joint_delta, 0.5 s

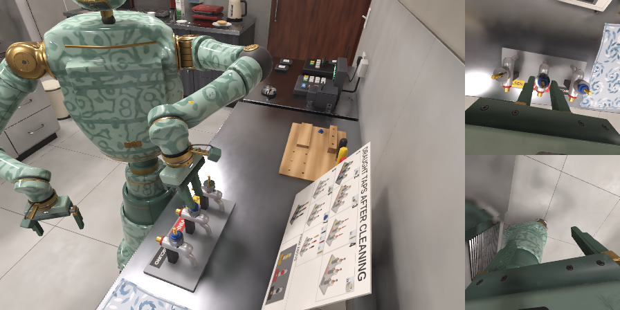R joints 18 47 -45 116 77 -109 84, 327 -250 822, 0 0 -100, 0 -100 0, 110. L joints 106 29 -108 93 122 -102 147, 511 174 1058, 9 19 -98, 79 -61 -4, 31. Torso joints 391. Base. Camera 987 142 1561, -76 20 -61, 24 97 2

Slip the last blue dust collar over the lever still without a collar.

L571684483674521473502500 B500500500
